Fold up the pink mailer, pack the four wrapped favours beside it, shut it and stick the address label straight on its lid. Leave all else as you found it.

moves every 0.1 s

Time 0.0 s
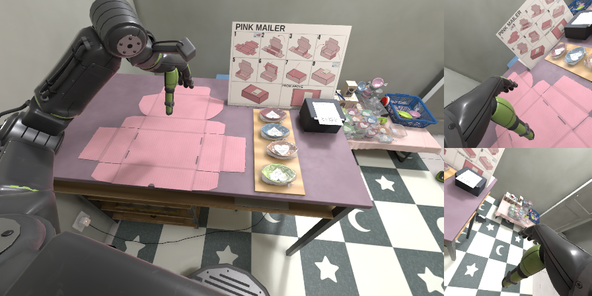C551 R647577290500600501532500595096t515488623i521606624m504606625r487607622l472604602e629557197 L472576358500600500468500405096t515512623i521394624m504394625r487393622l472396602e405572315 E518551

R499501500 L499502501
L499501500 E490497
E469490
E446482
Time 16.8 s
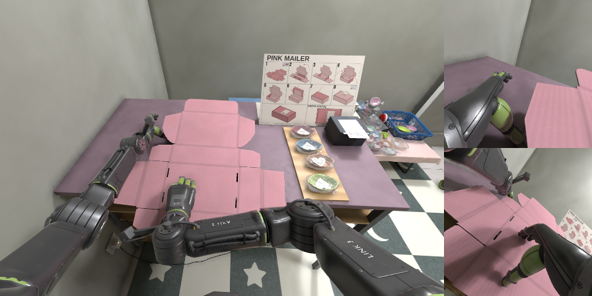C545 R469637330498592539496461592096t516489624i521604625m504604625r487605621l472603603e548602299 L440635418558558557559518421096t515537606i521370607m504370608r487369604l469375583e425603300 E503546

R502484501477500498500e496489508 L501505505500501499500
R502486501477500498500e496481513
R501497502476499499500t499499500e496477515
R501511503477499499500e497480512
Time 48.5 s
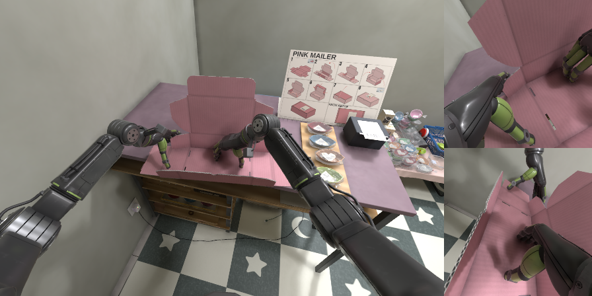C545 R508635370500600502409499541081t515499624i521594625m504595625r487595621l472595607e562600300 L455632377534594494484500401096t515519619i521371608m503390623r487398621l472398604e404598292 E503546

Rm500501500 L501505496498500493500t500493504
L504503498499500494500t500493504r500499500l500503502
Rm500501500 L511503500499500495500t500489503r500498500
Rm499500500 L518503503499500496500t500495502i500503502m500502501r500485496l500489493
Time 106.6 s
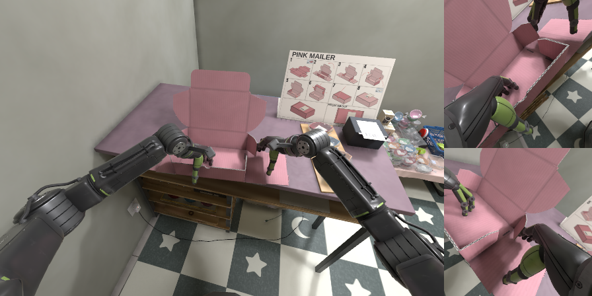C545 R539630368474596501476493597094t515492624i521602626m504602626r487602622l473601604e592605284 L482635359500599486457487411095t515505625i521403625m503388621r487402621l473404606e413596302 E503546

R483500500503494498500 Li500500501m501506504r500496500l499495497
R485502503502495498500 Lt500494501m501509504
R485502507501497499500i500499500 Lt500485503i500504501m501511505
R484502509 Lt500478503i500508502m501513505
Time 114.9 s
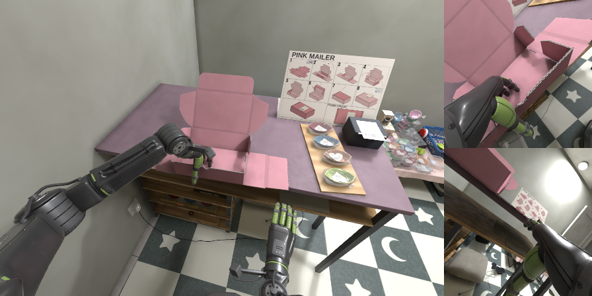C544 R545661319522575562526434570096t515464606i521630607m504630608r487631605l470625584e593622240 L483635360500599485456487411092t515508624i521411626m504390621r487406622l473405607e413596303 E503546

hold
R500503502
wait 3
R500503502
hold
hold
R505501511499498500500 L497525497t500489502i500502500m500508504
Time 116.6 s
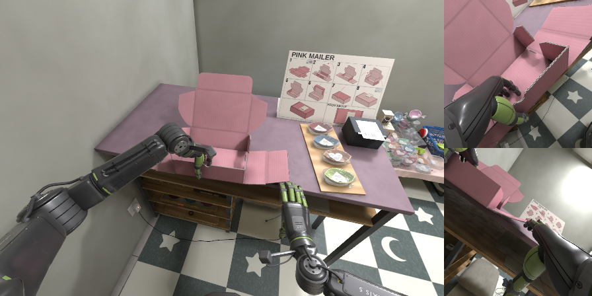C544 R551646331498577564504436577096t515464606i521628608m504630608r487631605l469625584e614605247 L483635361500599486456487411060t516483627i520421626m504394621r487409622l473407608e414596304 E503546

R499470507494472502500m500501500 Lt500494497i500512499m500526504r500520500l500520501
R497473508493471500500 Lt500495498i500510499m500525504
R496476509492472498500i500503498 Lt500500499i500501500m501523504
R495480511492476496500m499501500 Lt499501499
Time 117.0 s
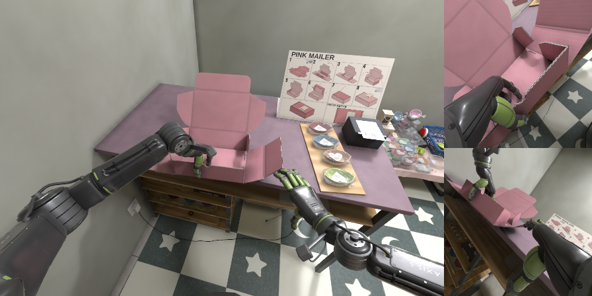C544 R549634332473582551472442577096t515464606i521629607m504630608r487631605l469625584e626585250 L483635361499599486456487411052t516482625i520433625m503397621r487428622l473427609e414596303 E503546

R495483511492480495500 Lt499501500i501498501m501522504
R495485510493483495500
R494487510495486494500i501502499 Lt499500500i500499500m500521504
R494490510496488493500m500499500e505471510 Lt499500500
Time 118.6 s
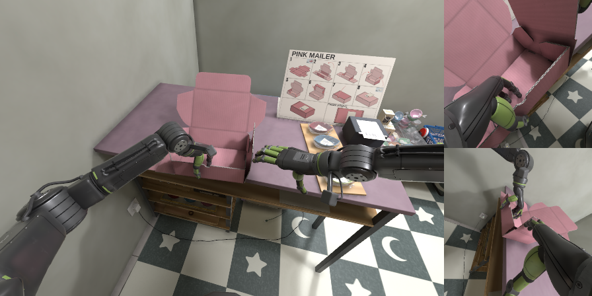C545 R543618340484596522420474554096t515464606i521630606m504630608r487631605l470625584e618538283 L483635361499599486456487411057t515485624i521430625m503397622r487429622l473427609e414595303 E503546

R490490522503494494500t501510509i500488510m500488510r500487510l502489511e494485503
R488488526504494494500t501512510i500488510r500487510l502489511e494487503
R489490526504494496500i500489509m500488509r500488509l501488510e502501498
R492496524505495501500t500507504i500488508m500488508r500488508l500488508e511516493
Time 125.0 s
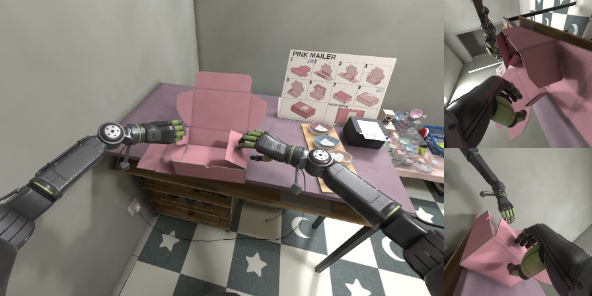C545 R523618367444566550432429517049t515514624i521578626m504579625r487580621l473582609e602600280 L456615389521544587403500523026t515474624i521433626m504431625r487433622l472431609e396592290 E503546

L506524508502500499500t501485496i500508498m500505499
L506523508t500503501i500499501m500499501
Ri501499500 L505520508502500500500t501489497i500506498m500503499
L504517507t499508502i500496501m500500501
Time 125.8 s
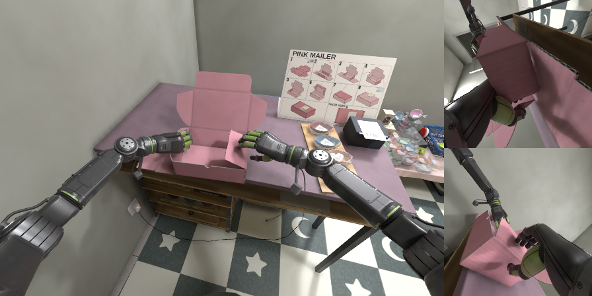C545 R523618367444566550432429517050t515514624i521579625m504579625r487580621l473582609e602600279 L461628392521541589403500523020t515471624i521436625m504435626r487435622l472433609e404600291 E503546

hold
hold
Ri500499501 Lt500495500i500505500m500506500r500505500l500506500
L499503503
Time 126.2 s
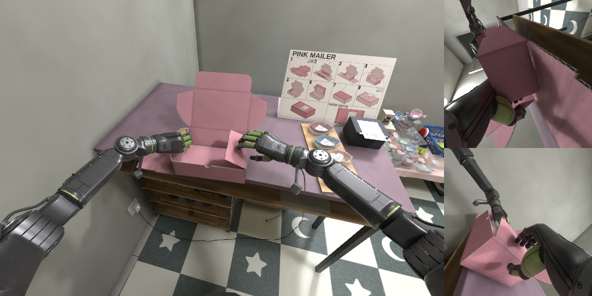C545 R523618367444566550431429517050t515514624i521579626m504579625r487580621l473582609e602600280 L461628392522541589403500524016t515469624i521438626m504438626r487437622l472436609e405600291 E503546

Lt500495500i500505500m500506500r500505500l500506500
Lt501495500i500505500m500506500r500505500l501506500
Li500505500m500506500r500505500l501506500
Lt500495500i500506500m500506500r500505500l500506500
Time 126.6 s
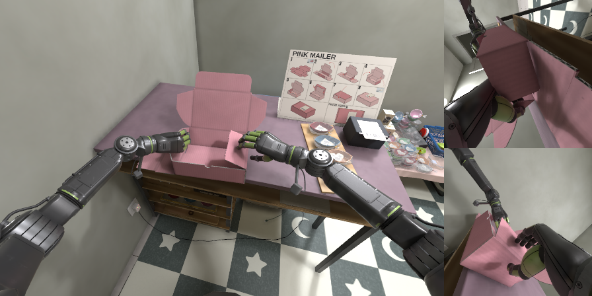C545 R523618367444566550431429517050t515514624i521579626m504579625r487580621l473582609e602600280 L461628392522541588403500524004t515464624i521444626m504445626r487444622l473444609e405600291 E503546

Ri500500499 Lt500495500i500506500m500505500r500505500l500505500
Lt500495500r500505500l500503500
Lt501492497i500504498m500502498r500507500l500505500
Lt503482492i499509495m500504496
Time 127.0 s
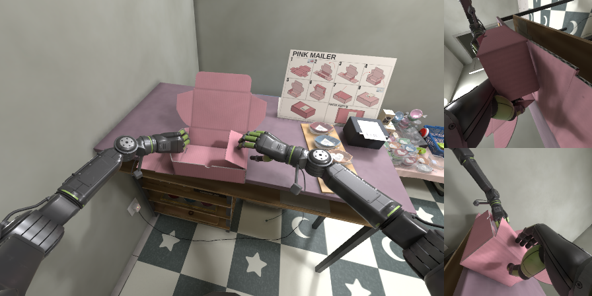C545 R523618367444566550431429517050t515514624i521579625m504579625r487580621l473582609e602600280 L461628392522541588403500524000t515462625i521447626m504448626r487450622l472449610e405600291 E503546

Lt504473487i499514493m500507496
Lt504473487r501505498
Li499514494r501506497
Lt503474488
hold
Ri500499501
hold
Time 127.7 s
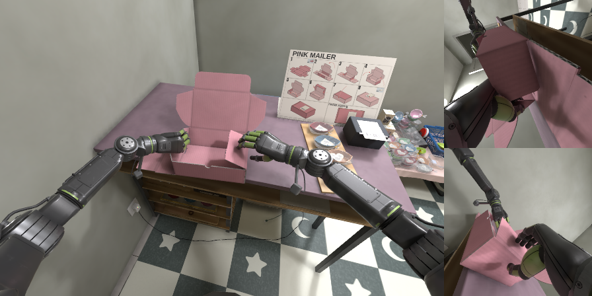C545 R523618367444566550431429517050t515514624i521579625m504579625r487580621l473582609e602600280 L461628392522541588403500524000t515461624i522448625m504449625r486451622l472451610e405600291 E503546

L499504503499499500500
Ri501499500 L499505501496500500500
L498506499492500500500
L498508498490500501500
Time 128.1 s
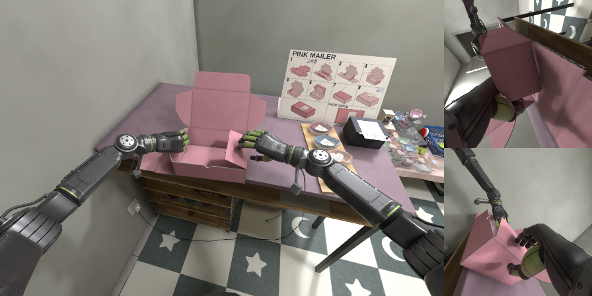C545 R523618367444566550431429517050t515514624i521579626m504579625r487580621l473582609e602600280 L461628391522547585403501524000t514461624i522448625m504449625r486451622l472451609e404599292 E503546

L498510497490500502500
L498512497490499502500e483488495
L498514498490499501500e485489496
L497515499490500501500
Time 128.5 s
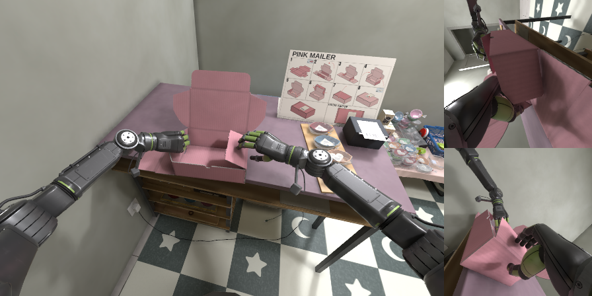C545 R523618367444566550431429517050t515514624i521579626m504579625r487580621l473582609e602600280 L461630390520557580403502524000t512462624i521450625m504449625r486450622l472451610e402595295 E503546

L497517499490500502500
Ri500499499 L497519500490500502500t508472488i498511495m501505498r502507497
L497519500490499501500
Lt508472488i499512495m501506497r502506498l501501499
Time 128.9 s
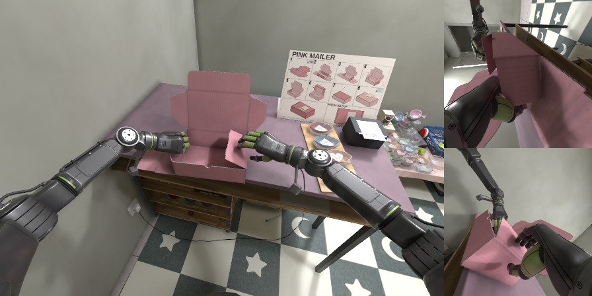C545 R523618367444566550431429517050t515514624i521580625m504579625r487580621l473582609e602600281 L461632388519564574403502524000t510462624i519450624m505449625r486449622l472450610e403593297 E503546

L498516503
hold
hold
Ri501498501
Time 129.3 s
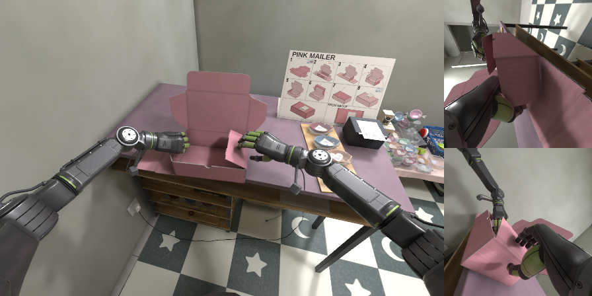C545 R523618367444566550431429517050t515514624i521580625m504579625r487580621l473582609e602600281 L461632388519565574403502524000t510462624i521451625m505449624r487449623l473450609e403593297 E503546

L498515504496499501500
L499515503494499502500
L499516502493499502500
L499516502492499502500
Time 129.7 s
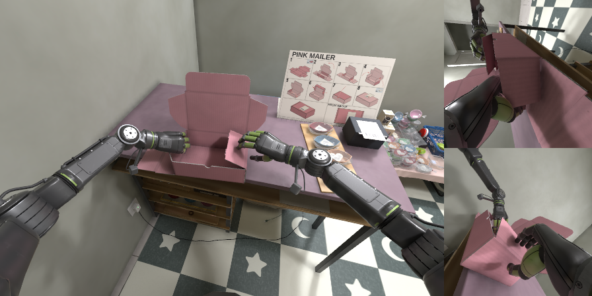C545 R523618367444566550431429517050t515514624i521579626m504579625r487580621l473582609e602600281 L461633388518569570403501523000t509462624i521451625m505450624r487449623l473450609e403592298 E503546

L499515502491498502500
L499515502491498503500
L499515502492498503500
hold
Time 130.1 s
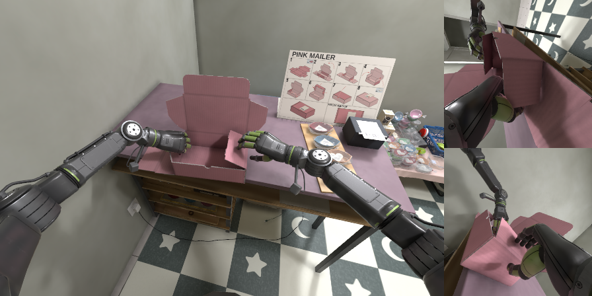C545 R523618367444566550431429517050t515514624i522579626m504579625r487580621l473582609e602600281 L461634387514575565402499522000t509462624i521450625m505450624r487449623l473450609e404590300 E503546

Ri500498499
hold
Ri499498499
hold
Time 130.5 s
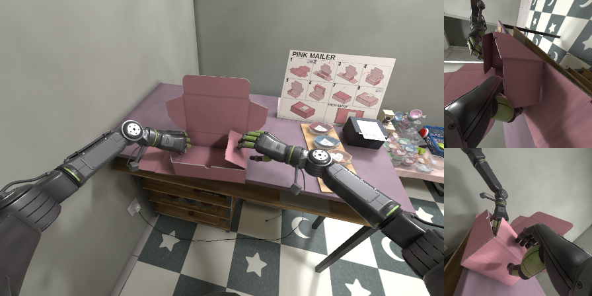C545 R523618367444566550431429517050t515514624i521579625m504579625r487580621l473582609e602600281 L461634387514575565402500522000t510462624i521450625m505450624r487449623l473450609e404589300 E503546

R500503504499500498500t500505500i500495500m500495500r500495500l500496500
R498504505498500492500
R496504506497499486500l500496500e522463511
R495505506496499484500t500505500i500497500r500498500e521454516
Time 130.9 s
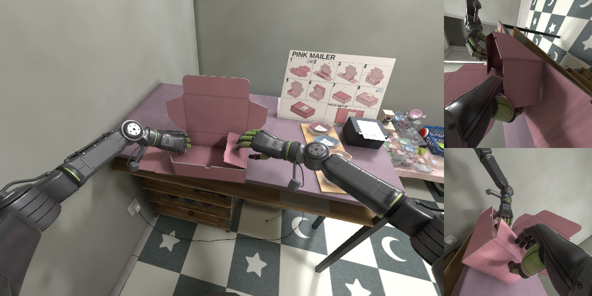C545 R522618368453575548422440518042t515519624i521576625m504574625r487576621l473578609e604593285 L461634387514575565402500522000t510462624i521450625m505450624r487449623l473450609e404589301 E503546

R496506506496500484500t501517497i500491499m500495499
R497507507496499483500t502528493i500485498m500492498
R499508508496499483500t500495500i500499500m500501500
R498509510496499484500t500490502i500502501
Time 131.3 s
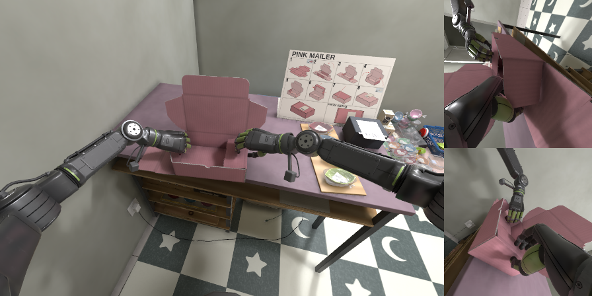C545 R521620368472586542410461521029t515527623i521571625m504571625r487575621l473577609e605577294 L461634387514575564402499522000t510462624i521450625m505450624r487450623l473450609e404589301 E503546

R498511512495499484500t500486502i500505501
R500513513494499484500t500494501i500503501
R502513512495500485500t499500500i500501500m500501500e491466514
R502514512496500488500t500502500e493473510
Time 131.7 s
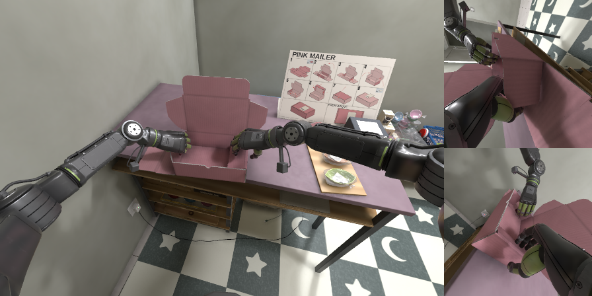C545 R521625371491593535404482522043t515518625i521577626m504575625r487575621l473577609e599566303 L461634387514575564402499522000t510462624i521450625m505450624r487450623l473450609e404590301 E503546

R502515512496500492500i500499500e495484506
R502517511496500493500i500498500e496490504
R501517511496499492500i500497500e494489505 L497512504
R500519512494498489500e488487508
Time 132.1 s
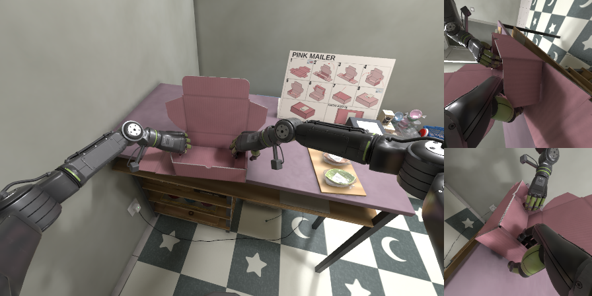C545 R522630373499595530403492522042t515519625i521576626m504575625r487575621l473577609e592566307 L461634387514575564402499522000t510462624i521450625m505450624r487450623l473450609e404590300 E503546

R499517512494498489500i500497500e486486510
R499510510497499493500m500499500
Ri500497499
hold
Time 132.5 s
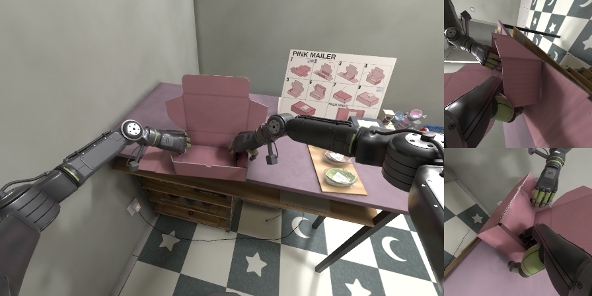C545 R522633374509596525402504520041t515519625i521575626m504575625r487575621l473577609e586564310 L461633387514575565402500522000t510462624i521450625m505450624r487450623l473450609e404589300 E503546

hold
hold
R508503507500499500500t500506499i501500500r500495500l500496500
R514505508499498500500i500501500
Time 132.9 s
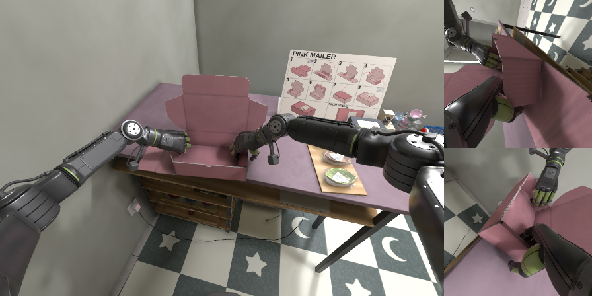C545 R523633374508596525402503520040t515520625i521575625m504575625r487574621l473576610e587564310 L461633387514575565402500522000t510462624i521450625m505450624r487450623l473450609e404589300 E503546

R511505508t500505500m501500500r500495500l500496500
Rt500503500i499500500m500499500r500500499l500496500
R505505505500500503500t500503500m500499500r500499500l500496500
R506505505501500506500t500503500i500500501l500495500
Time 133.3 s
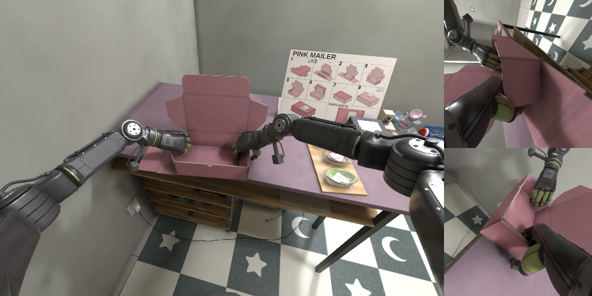C545 R525633375504597525402499518037t515526624i521578625m504577626r487575622l473571610e588566309 L462634387514575565402500522000t510462624i521450625m505450624r487450623l473450609e404589300 E503546

R505504505501501507500t500503500i501500500r500499500l500498500
R505504505500501507500t500503500m500499499l500500499
R505504505500500507500t500503500
R505503505501500506500t500503500r501499500
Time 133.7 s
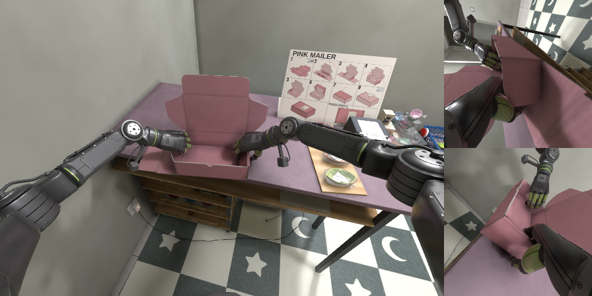C545 R525634375494596526402489518033t515530624i522578625m504578625r487577622l472573609e591571306 L461634386514575565402500522000t510462624i521450625m505450624r487450623l473450609e404589300 E503546

R504503505501501504500m500499500l500499500
Rt500502499i499497500l500501500
Rt501514495i499490499m500495499r500497499
Rt503528488i499482497m500490498r500495499
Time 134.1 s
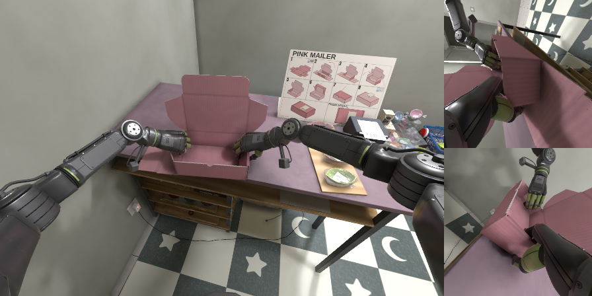C545 R525634375491596527403486518025t516537622i521576625m504577625r487577622l473575609e592573305 L461634386514575565402500522000t510462624i521450625m505450624r487450623l473450609e404589300 E503546

Rt504533482i499478494m501488496r500493498l500499500
Rt504530484i499478494m501488497l500498500
Rt504530484i500478494m501488497l500496500
Rm500490498r501494499l500495500
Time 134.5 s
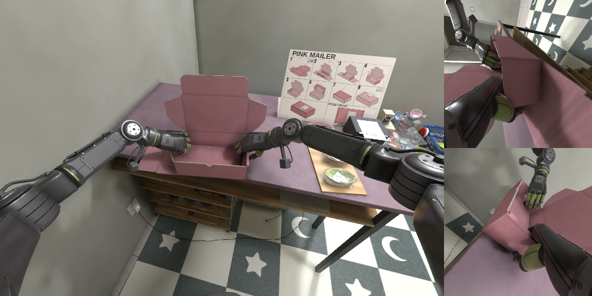C545 R525634375491596527403486518013t516543620i521570624m504571624r487573621l473573609e592573305 L461634386514575565402500522000t510462624i521450625m505450624r487450623l473450609e404589300 E503546

Rt504527485i500483495m500491498l500495500
Rt503527485i499485496m500492498r500496500l500495500
Rm500494499r500496500l500495500
Rt503526486i499487497m500494499r500496500
Rt503526485l501495500
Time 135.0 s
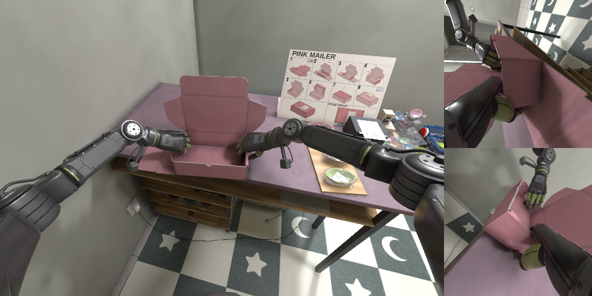C545 R526634375492596527403486518004t517546620i520564624m504566624r488568621l472570609e592573305 L461634386514575564402500522000t510462624i521450625m505450624r487450623l473450609e404589300 E503546

Rt503527484i500486496m500494498r500496499
Rt503529483m500493498r500495499l501495499
Ri500486495
R498502505
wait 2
R500502505506502497500t503526485i500488496m501494498
R501502505513502494500t501519491i500492498m500497499r500497500
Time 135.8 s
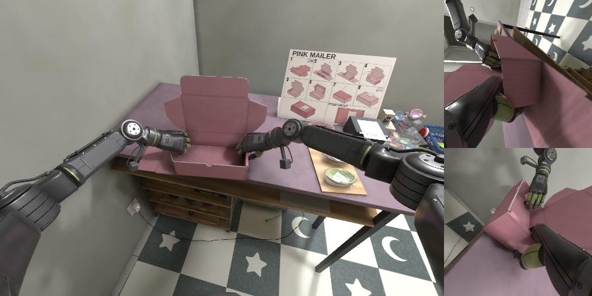C545 R526634375494595530402488518004t516545621i521563624m504566624r488568621l473569609e593572304 L461634386514575564402499522000t510462624i521450625m505450624r487450623l473450609e404589300 E503546

R501501506516502493500t500514494i500495499m500498499l501496500
R503502507515503493500t500511496i499497500m500499500r500498500
R502503505513502494500t499509497i499499500r500497499l501497500
R500505502512500495500t499508497
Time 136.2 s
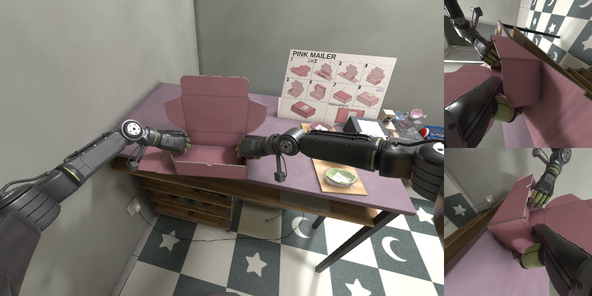C545 R526634375504587549402494519006t516544622i521564624m504567625r487568622l473569609e596563305 L461634386514575564402500522000t510462624i521450625m505450624r487450623l473450609e404589300 E503546

R499505503511499496500
R499505504511499495500t500508497r500498500l500498500
R499507503512500494500t499507497i501499500r500499500l499499500
R500510502512500495500m500498499l499500500
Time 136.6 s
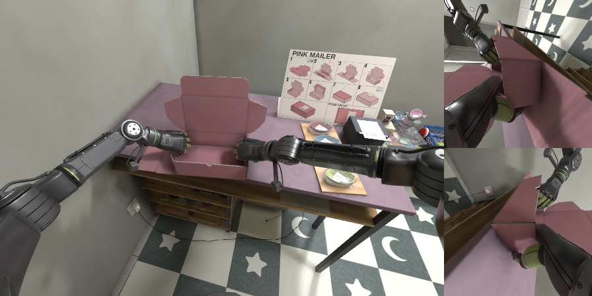C545 R525633375510577563402498518007t517543623i521564624m504565625r487566622l473566609e597568303 L461634387514575564402499522000t510462624i521450625m505450624r487450623l473450609e404589300 E503546

R500515501511500496500r500499500l499500500 Lt507472488i499512494
R500520501508500497500
R501523500t499508497i499498499r500499500
R502527500r500499500
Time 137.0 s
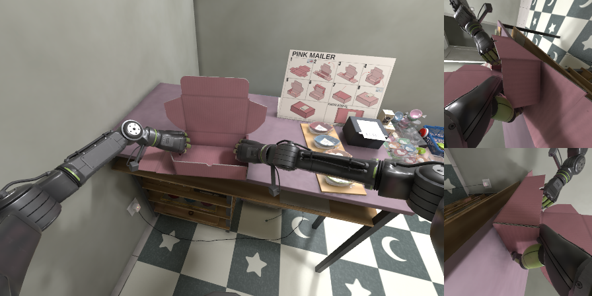C545 R525632377513570570402499519007t517541623i521563624m504564624r487565621l473566609e598574301 L461634387514575564402499522000t510462624i523450625m505450624r487450623l473450609e404589301 E503546

R502530500
R502532499i500499500r500499500
hold
R503529498r500499500
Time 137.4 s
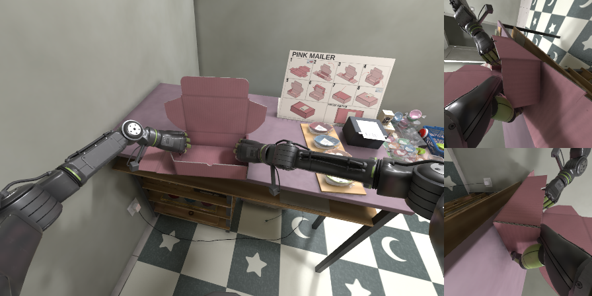C544 R525632378513568572401501517007t518541623i521562624m504564624r487564621l473566609e598574302 L461634388514575564402500522000t510462624i523450625m505450624r487450623l473450609e405589302 E503546

R503524498
R502519498r500499500
R502513498
R502511499t499508497
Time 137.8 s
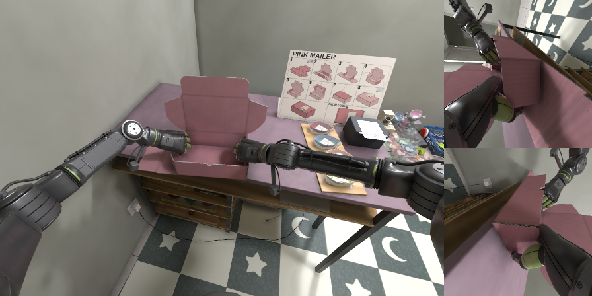C545 R526632376513571570402500519007t517541623i521563624m504564624r487564622l473566609e599574301 L461634387514575564402500522000t510462624i523450625m505450624r487450623l473450609e404589301 E503546

Rr500498499e511511487
hold
hold
Rt500508497 L498510504t507473488l500501500
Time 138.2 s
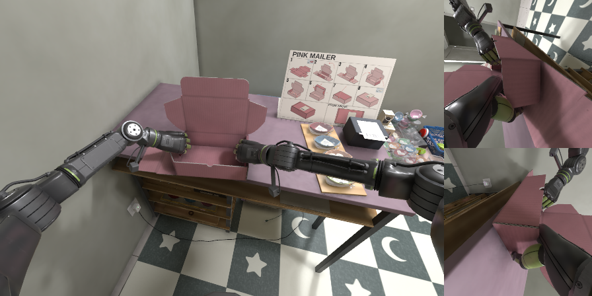C545 R526633376513570570402500519007t517541623i521563624m504564624r487564621l473566609e599574300 L461634386514575564402500522000t510462624i523450625m505450624r487450623l473450609e404589300 E503546

Rr500499500 L498506504t503487496i498505498m500503499r501503499
L498503504t500501500i500499500m500499500r500499500l500499500
L498502504t500502500i501498500m500498500r500498500l500499499
L498500504t500504500i501496500m500496500r500495500l499496500
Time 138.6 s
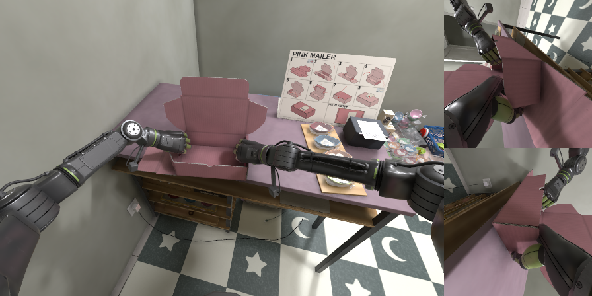C545 R526632375513570570402500519007t517541623i521563624m504564624r487564622l472566609e599574300 L461634386514576563402500521002t510465624i523449625m505448624r487448623l474449609e404589300 E503546

L498486503t502510500i501487500m500486501r499483499l499483500
Rt501508497r501498499 L497471502t504516500i500482501m500483501r500482499l499478500
R503511500502500499500 L497463501t504511500i499484501m499485501r501488499l500486500
L496466500499499499500t503505500i498491500r501493500l500491500e476479491
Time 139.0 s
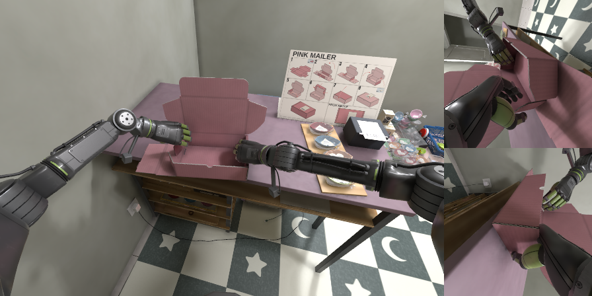C545 R525632375513570571402500518007t517542623i521563624m504564624r488564621l472566609e599574299 L460623385514576563402500521031t513478624i523432626m505432625r487431622l473429609e401585299 E503546

Rr500499500 L493474501495494496500
L490484501491488494500
L487491502488483492500
Rr500498499 L485495503486480490500
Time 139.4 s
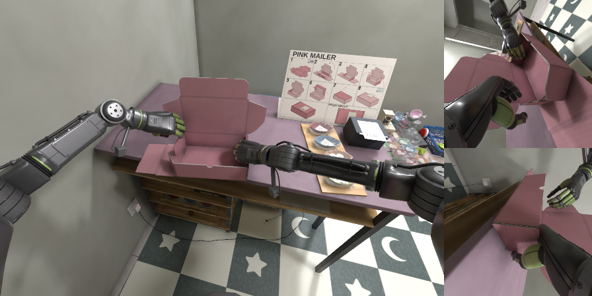C545 R525633375513569571402499518007t517542623i521563624m504564624r488565622l472566609e599575299 L455614384510583554401512500035t514479624i521429625m504429626r487428622l473425609e396580298 E503546

L484497503485478489500
L484498502485478489500
L484498502485478489500
Rr500499500 L484498502485478490500
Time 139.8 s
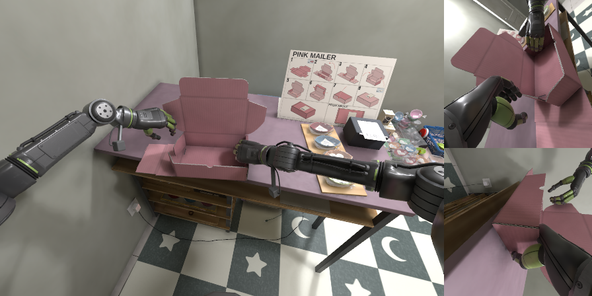C545 R525632375513569571402499518007t517542623i521563624m504564624r487564621l472566609e599575299 L448613383509592538410524464035t514479624i521429625m504429626r487428622l473425609e392578295 E503546

L485499502485478490500
L487502502485478489500e482489485
Rr500498499 L491507503485478489500e484490486
L496512503485479489500e487493488
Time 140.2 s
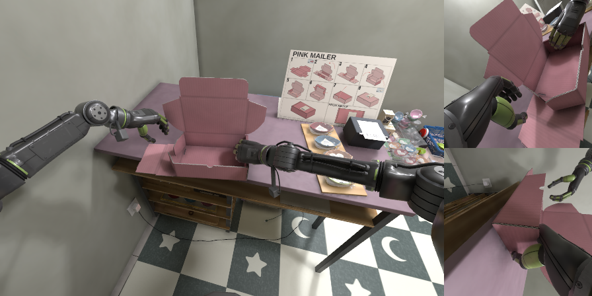C545 R526632375513569571402499518007t517542623i521563624m504564624r487565622l473566609e599575299 L444613382514596522428526436035t514479624i521429625m504429626r487428622l473425609e389575293 E503546

L498514503485479489500
Rt501508497r500499500 L498514504484478490500
L497515503484478490500
L497515503485478489500
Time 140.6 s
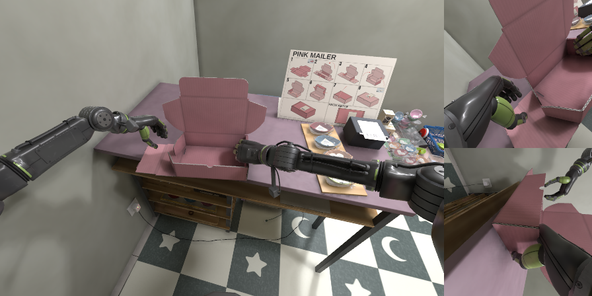C545 R525632375513569571402499518007t517542623i521563624m504564624r487565622l473566609e599574299 L443619381527596505461516409035t514479624i521429625m504429626r487428622l473425609e390576294 E503546

L497516502485478489500
Rr500498499 L499516502486479490500
L504524502489484493500
Rt502508497 L509529502493490495500
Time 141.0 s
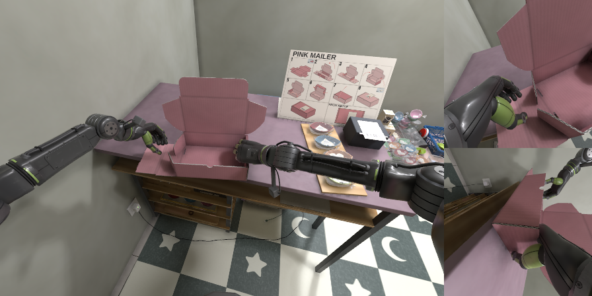C545 R526632375513569571402499518007t517542623i521563624m504564624r487565621l472566609e599575299 L443626381539592497486503401035t514479624i521429625m504429626r487428622l473425609e391578294 E503546

Rr500499500 L508521502496495498500
hold
L500502503500500500500
hold
hold
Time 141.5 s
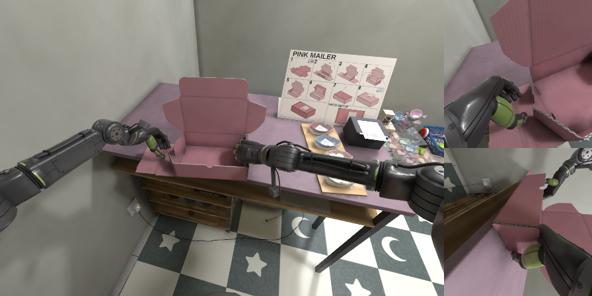C545 R525632375513569571402499518007t517542623i521563624m504564624r487565622l472566609e599575299 L445631380541591496490500400035t514479624i521429625m504429626r487428622l473425609e392580294 E503546

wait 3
L499502504
hold
Rr501498500
hold
hold
Rr500497499 L512504497500499499500t501511500i500488500m500488499r500488500l499489500
